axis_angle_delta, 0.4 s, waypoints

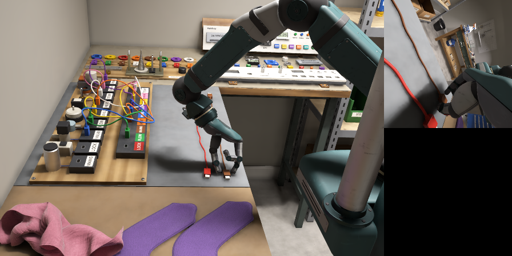R 255 338 18, -47 0 -88, 0 -100 0, 14, tips 15 26 124, 16 67 126, 6 43 74. Base. Camera -565 523 608, 87 -9 -49, -7 -100 6

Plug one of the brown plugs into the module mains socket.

position: 0.0 0.0 -0.4; gripper: 0.8; thumb: 0.0 0.5 0.0; index: 0.0 -0.6 0.0; middle: 0.0 0.0 0.0
base: 0.0 0.0 0.0
